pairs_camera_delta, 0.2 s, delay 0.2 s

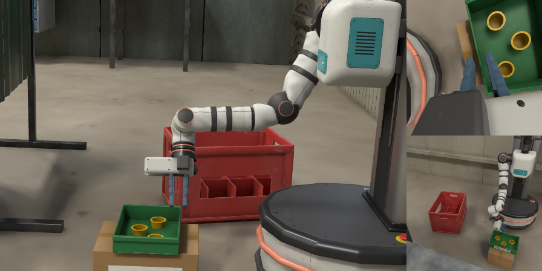R -54 174 1688, -1 95 -32, -100 -2 -2, 22. Camera 816, 4 -97 -24

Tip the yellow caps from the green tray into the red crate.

position x=-1 y=+43 z=+10 rotation rx=+1.8 ry=+0.3 rz=+1.4
